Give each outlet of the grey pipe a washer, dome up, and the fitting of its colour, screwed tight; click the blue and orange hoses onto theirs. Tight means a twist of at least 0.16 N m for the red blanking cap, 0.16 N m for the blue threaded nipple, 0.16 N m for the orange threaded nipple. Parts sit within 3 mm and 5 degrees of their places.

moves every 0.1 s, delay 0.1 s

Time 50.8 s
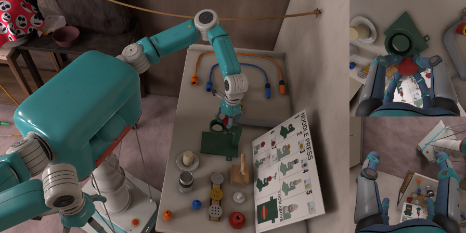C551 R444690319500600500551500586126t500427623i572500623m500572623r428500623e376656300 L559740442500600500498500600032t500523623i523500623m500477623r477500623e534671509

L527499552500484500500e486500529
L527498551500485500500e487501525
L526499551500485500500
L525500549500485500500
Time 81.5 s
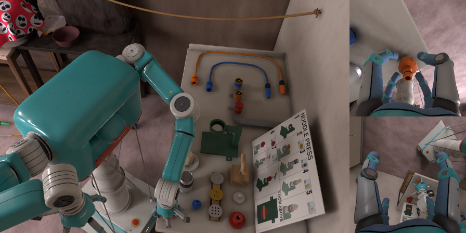C551 R444690319500600500551500586126t500427623i572500623m500572623r428500623e376656300 L496779356500600500508500400053t500533623i533500623m500467623r467500623e512699422

hold
Lt500497500i496500500m500504500r504500500
Lt500496500i495500500m500505500
Lt500496500m500505500r504500500
Lt500496500i495500500m500505500r504500500
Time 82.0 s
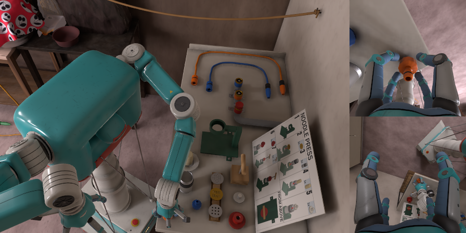C551 R444690319500600500551500586126t500427623i572500623m500572623r428500623e376656300 L496779356500600500508500400047t500530623i530500623m500470623r470500623e512699422

Lt500496500i495500500m500505500r504500500
Lt500496500i495500500m500505500r504500500
Lt500496500i495500500m500505500r504500500
Lt500496500i495500500m500505500r504500500
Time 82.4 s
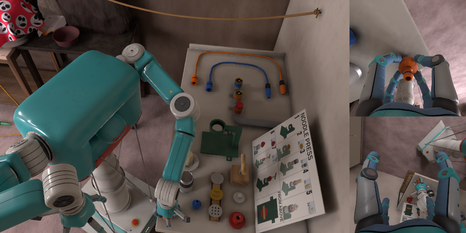C551 R444690319500600500551500586126t500427623i572500623m500572623r428500623e376656300 L496779356500600500508500400036t500525623i524500623m500476623r474500623e512699422

Lt500499500i497500499m500504499r503500499
Lt500493497i489500495m500512495r511500496
Lt500488494i481500491m500519490r519500491
Lt500486493i480500490m500521489r521500490
L499497501
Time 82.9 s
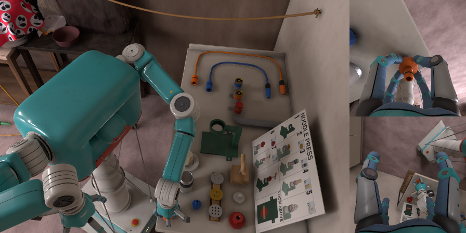C551 R444690319500600500551500586126t500427623i572500623m500572623r428500623e376656300 L496779356500600500508500400033t500524622i522500622m500478622r476500622e512699422

L499486501m500519491
L500472502500498500500
L503458506500487500500
L505448510500475500500
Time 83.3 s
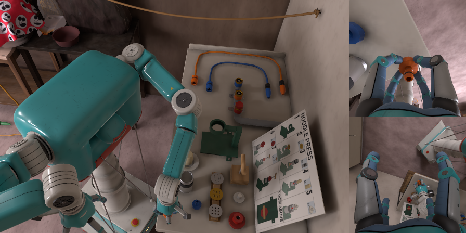C551 R444690319500600500551500586126t500427623i572500623m500572623r428500623e376656300 L496771357500600500511500401032t500524622i522500622m500478622r476500622e513695423

L506443512500469500500
L507444515500468500500
L513450524500465500500
L519461534501463500500
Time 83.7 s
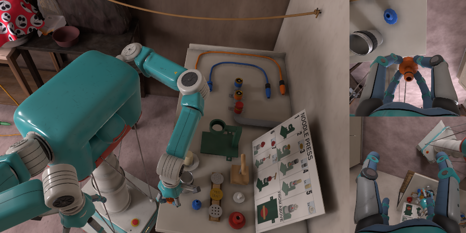C551 R444690319500600500551500586126t500427623i572500623m500572623r428500623e376656300 L500748363500600499555499416032t500524622i522500622m500478622r476500622e518679430

L525476543501463501500
L528490549500465501500e522479545
L529497551500467500500
L530498551500468500500
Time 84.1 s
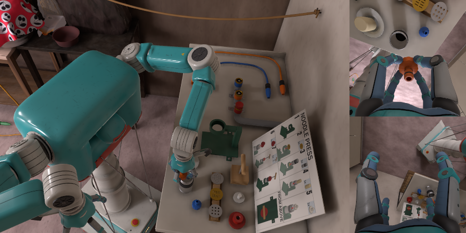C551 R444691319500600500551500586126t500427623i572500623m500572623r428500623e376656300 L511739382500600499590500457032t500524622i522500622m500478622r476500622e527667447

L529499551501468500500
L529500551501468500500
L530499551500468500500
L530498551500469500500
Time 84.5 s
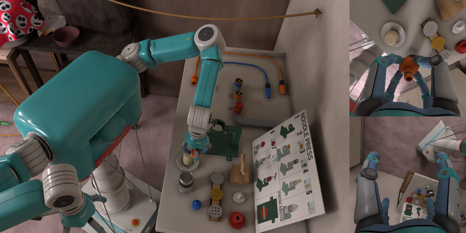C551 R444690319500600500551500586126t500427623i572500623m500572623r428500623e376656300 L524739404500600500600500504032t500524622i522500622m500478622r476500622e533662470

L529499551501468500500
L529499550501468500500
L530499550500468500500e494500548
L530499552500468500500e490500548
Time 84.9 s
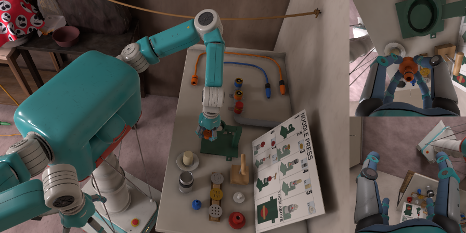C551 R444690319500600500551500586126t500427623i572500623m500572623r428500623e376656300 L537739427500600500587500550032t500524622i522500622m500478622r476500622e534661492

L529498551500469500500e489503543
L529498550500469500500e488506542
L530499550500468500500e486506539
L530499551500468500500e485507535
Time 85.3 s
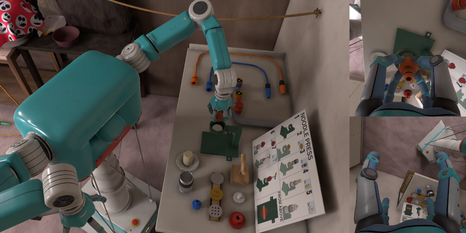C551 R444690319500600500551500586126t500427623i572500623m500572623r428500623e376656300 L550739449500600500554500584032t500524622i522500622m500478622r476500622e529662512

L530498551501468500500e485506531
L530498551501468500500i481501491m499519491r521501490
L530499550500469500500i481501491m499519491r521501490
L530499551500469500500i481501491m499519491r521501490
